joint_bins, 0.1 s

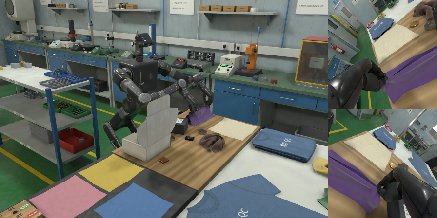R joints 71 10 -70 94 32 -93 67, 523 39 910, 0 0 -100, 100 6 0, 0, tips 18 39 124, 22 52 126, 3 46 124, -12 47 122, -27 88 110. L joints 48 46 -38 114 38 -89 46, 511 249 911, 1 0 -100, -100 -6 -1, 0, tips 12 -41 123, 22 -47 125, 2 -51 126, -12 -47 122, -28 -49 109. Torso joints 267. Base. Camera 1577 -1503 1659, -61 70 -36, 75 66 1

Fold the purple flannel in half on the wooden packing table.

131 126 130 122 130 130 124 0 128 128 128 128 128 128 128 128 128 128 128 128 128 128 128 133 125 128 122 129 127 125 0 128 128 128 128 128 128 128 128 128 128 128 128 128 128 128 128 128 128 128
